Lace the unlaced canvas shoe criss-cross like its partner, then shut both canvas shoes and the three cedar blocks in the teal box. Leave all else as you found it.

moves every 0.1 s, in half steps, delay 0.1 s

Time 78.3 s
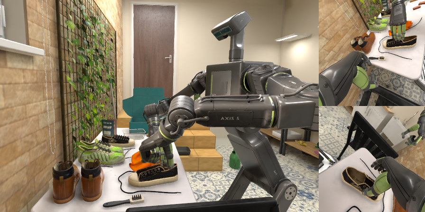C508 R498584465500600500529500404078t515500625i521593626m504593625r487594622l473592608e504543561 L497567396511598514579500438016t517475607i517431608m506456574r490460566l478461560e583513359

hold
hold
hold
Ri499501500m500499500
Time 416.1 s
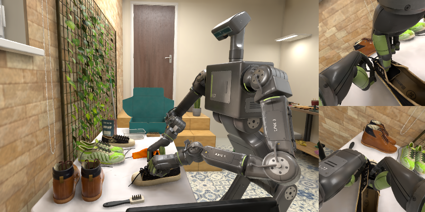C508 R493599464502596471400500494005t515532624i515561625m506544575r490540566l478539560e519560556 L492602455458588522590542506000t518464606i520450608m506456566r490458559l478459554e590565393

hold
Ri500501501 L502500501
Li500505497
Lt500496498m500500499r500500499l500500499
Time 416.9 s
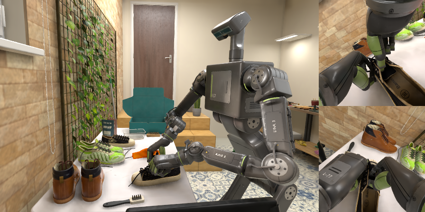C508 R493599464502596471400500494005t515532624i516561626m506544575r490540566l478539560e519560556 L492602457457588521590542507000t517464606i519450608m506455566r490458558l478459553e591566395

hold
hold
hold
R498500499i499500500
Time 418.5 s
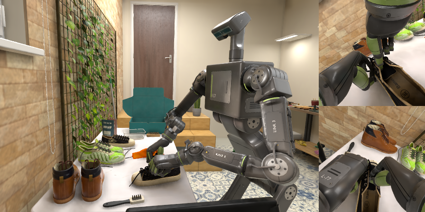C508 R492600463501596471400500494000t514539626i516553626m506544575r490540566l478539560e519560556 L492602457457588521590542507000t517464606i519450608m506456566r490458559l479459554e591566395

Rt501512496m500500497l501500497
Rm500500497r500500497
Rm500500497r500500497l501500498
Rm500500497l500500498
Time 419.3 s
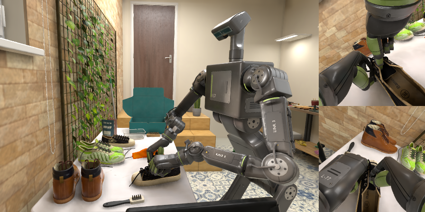C508 R492600463501596471400500494000t515540625i517552626m506544567r491540559l479539554e519560556 L492602457457588521590542507000t517464606i519450608m506456566r490458559l479459554e591566395

Rm500501498r500501499l500501499 Lt500501500i499497499m500500502r500500502l500500502
Rr500501499l500501499 Lt500504500i499490500m500500502r500499503
Lt500505501i498488500m500502505r500502506l501502504
Rr500501499l500501499 Li499490500r500502504l501502503
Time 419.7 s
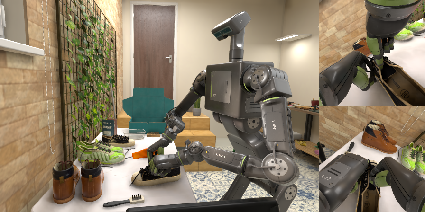C508 R492600463501596471400500494000t515540625i517552626m506544564r490541558l478541553e519560556 L492602457458588521590542507000t517465606i519446607m506456568r490458561l478459555e591566395

Lt500502500m500501504r500502503l500501503
Li500497500
Lr500500501
R501494503 Lm500499501
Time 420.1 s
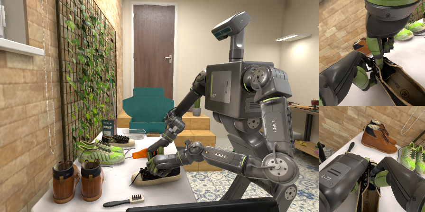C508 R492600463501596471400500494000t515540625i517552626m506545564r490542557l478542552e519560556 L492603457457588521590542507007t517469606i518437607m506458573r490460565l479461559e591566395

R501488504 Li499499501m500499501
R500482506
R502478507
R501476509
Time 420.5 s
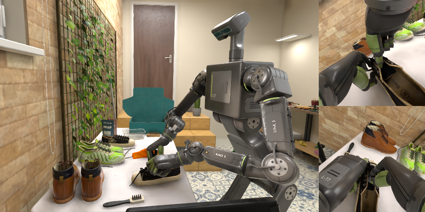C508 R492598464501596471400500494000t515540625i517552626m506545564r490542557l478542552e519560556 L492603457457588521590542507008t517469606i518436608m506457574r490460566l478461559e591566395

R499474508 Li500501500
R499474510t501513496i502487496m500500499r499501499
R497474514t501515495i502485495
R500478513t502516494i503484494l500500499 Li500501500
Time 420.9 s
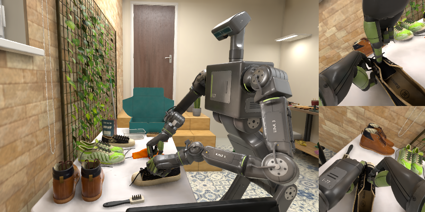C508 R492593466501596471400500494000t515540625i517552626m506545564r490542557l478542552e518559558 L492602457457588521590542507008t517469606i518436608m506457574r490460566l478461559e591566395

R502488507t502519493i503482493
Rt501522492i502481492
Rt500522492i499481492
hold
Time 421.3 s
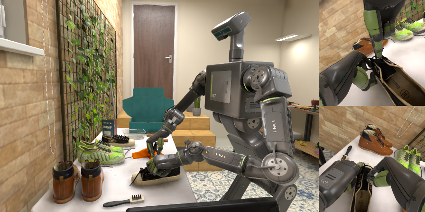C508 R492590467502596471400500494000t516539625i519551626m506545563r490543556l478542551e517558559 L492602457457588521590542507007t517469606i518437608m506457574r490460566l478461559e591566395

hold
Rt503522492
hold
hold
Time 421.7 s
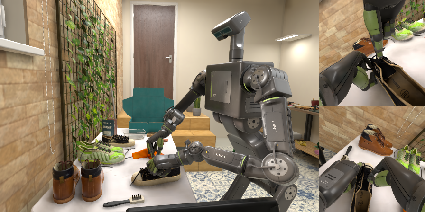C508 R492590467501596471400500494000t514540625i517551625m506545563r490543556l478542551e517558559 L492602457457588521590542507007t517469606i518437608m506457574r490460566l478461559e591566395

hold
hold
hold
R499496504491492497500 L508484496
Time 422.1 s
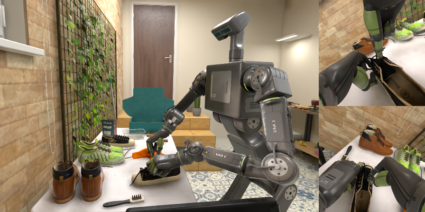C508 R492590467501596471400500494000t514540625i517551626m506545563r490543556l478542551e517558559 L492602457457588521590542507007t517469606i518437608m506457574r490460566l478461559e591566395

R495494509482484496500 L514468490500502500500
R494494513480482495500 L518464485494510498500
R494494511480480495500 L520466486489524494500t500506500i499494499
R493494508479480495500 L523470501482542490500t500507501
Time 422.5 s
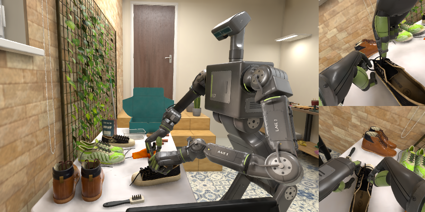C508 R491590468507592462401501485000t514540625i517551626m506545563r490543556l478542551e518555567 L495598455459588521591542503007t517469606i518437608m506457574r490460566l478461559e592563391

R493496508479480495500 L521470520477558486500t500506500e428420427
R494496511478482497500 L520470541474568483500i500498500e399412442
R494496511480484495500 L520472553472572484500e388410464
R497496508488490498500 L527486551468574489500
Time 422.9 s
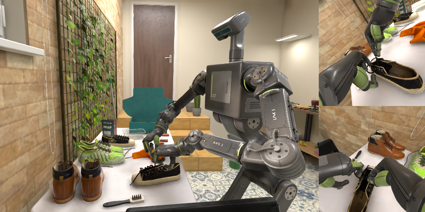C508 R489589469516585450404501471000t514540625i517551626m506545563r490543556l478542551e519551577 L500592458475595519587531462017t517476606i517431607m506457574r490460566l478461559e577548377

L534500543465574497500
L538510538466574501500
L537516534468572502500
L529522527476556502500
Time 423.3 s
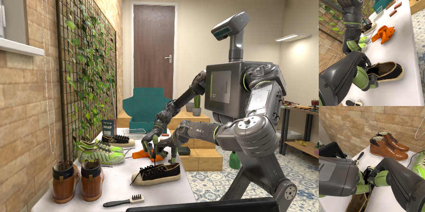C508 R489588470519582446406500466000t514540625i517551626m506545563r490543556l478542551e519549580 L507592467485599505554512417017t517476606i517431607m506457574r490460566l478461559e558533376

L519530519484538503500
L510538514491520501500
L503540510
L502526505
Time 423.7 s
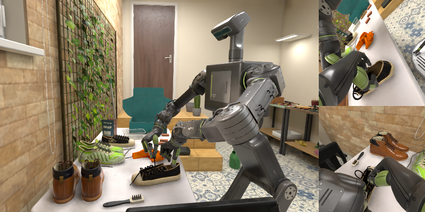C508 R489588470519582446406500467000t514540625i517551626m506545563r490543556l478542551e519549580 L511599471483598496526500403017t517476606i517431607m506457574r490460566l478461559e549529381

L502508501500500500500
hold
Lt500500501i499498502
hold
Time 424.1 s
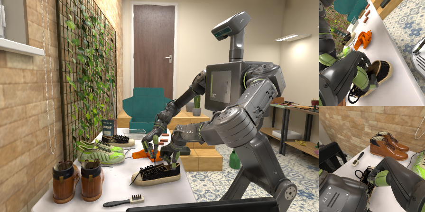C508 R489588470519582446406500467000t514540625i517551626m506545563r490543556l478542551e519549580 L511602472483598496525500403017t517476606i517432606m506457574r490460566l478461559e548530382

hold
L503508499i499498502
R501496503
R502486513502500501500 Li499497503
R501478522506502502500
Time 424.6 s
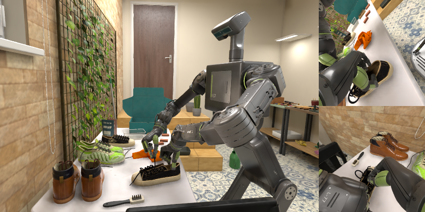C508 R489588470519582446406500467000t514540625i517551626m506545563r490543556l478542551e519549580 L511602472483598496525501403017t517476606i517432607m506457574r490460566l478461559e548530382

R501474528508504503500e492478518
R501472528508504503500 L503510499e497500503
R501472528508504503500 Li499496503
R502472526508504503500
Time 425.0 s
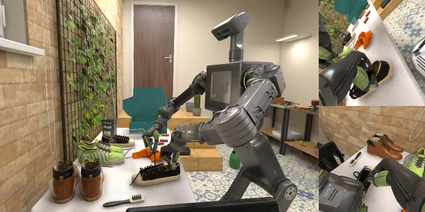C508 R489583476516585450405500469000t514540625i517551626m506545563r490543556l478542551e518544583 L511602472483598496525501403017t517476606i517432607m506457574r490460566l478461559e548530382

R502474526508504503500 Li499495503
R502474526508504503500
R501474528508504501500
R501474528508502501500 Li499495504
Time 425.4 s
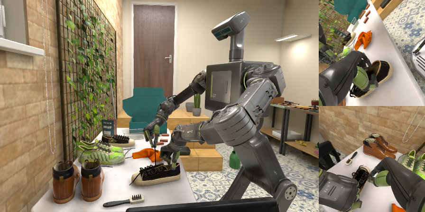C508 R489578481513588454404500472000t514540625i517551626m506545563r490543556l478542551e518541587 L511602472483598496525501403017t517476606i517432607m506457574r490460566l478461559e548529382

R502474526508502503500 Li499494504
R500474523506504502500
R501484515504502501500
hold
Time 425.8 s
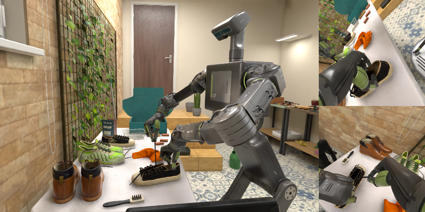C508 R489573487511590458403500474000t514540625i517551626m506545563r490543556l478542551e517536590 L511602472483598497525501403017t517476606i517432607m506457574r490460566l478461559e548529382

R502498501 Li499493504
hold
hold
Li498492504
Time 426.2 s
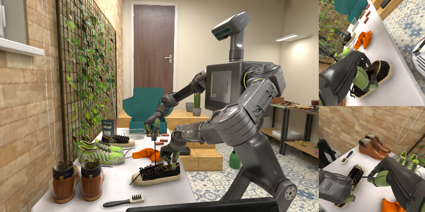C508 R489572488511591459403500474000t514540625i517551626m506545563r490543556l478542551e517536590 L511602472483598497525501403017t517475606i517432607m506457574r490460566l478461559e548529382

R499498502
hold
Lt501501501
Li498492505
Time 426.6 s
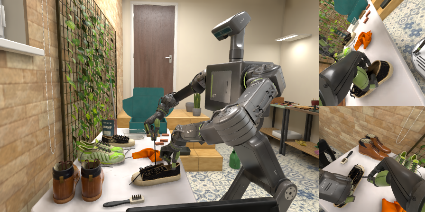C508 R489572488511591459403500474000t514540625i517551626m506545563r490543556l478542551e517536590 L511602472483598497525501403016t517475606i517431607m506457574r490460566l478461559e548529382

hold
Li498491505
R491504497504494501500
R469518492507482504500
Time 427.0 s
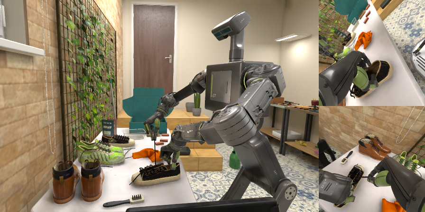C508 R489572488511591459403500474000t514540625i517551626m506545563r490543556l478542551e517536590 L511602472483598497525501403016t517475606i517431607m506457574r490460566l478461559e548529382

R455528485509472505500 Lt501502501
R451532483511470506500 Li498490505
R453532484513470506500
R456532487513470506500
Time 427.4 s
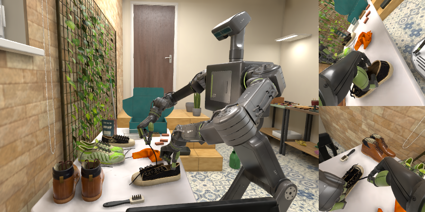C508 R480578486515593467409499458000t514540625i517551626m506545563r490543556l478542551e513535587 L511602472483598497525501403017t517475606i517431607m506457574r490460566l478461559e548529382

R460534488510472508500 L504498495
R470540490510476508500 L505474485
R481544494510482508500 L500460477498510499500
R489548496509486510500e491506482 L494458468499526497500t499499499i500502498
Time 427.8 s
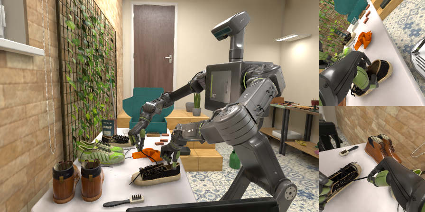C508 R471586483516596479420500440000t514540625i517551626m506545563r490543556l478542551e508535581 L511600470483599496525500403022t518477607i515424612m506457574r490460566l478461559e548528381

R494548498508488509500 L489468465500538494500i501507496e480430491
R496546499508490509500 L483476464500544494500i501508496e485458499
R496546499508490507500 L480480466500546494500i501505498
R497548497508490507500 L481482464500550494500
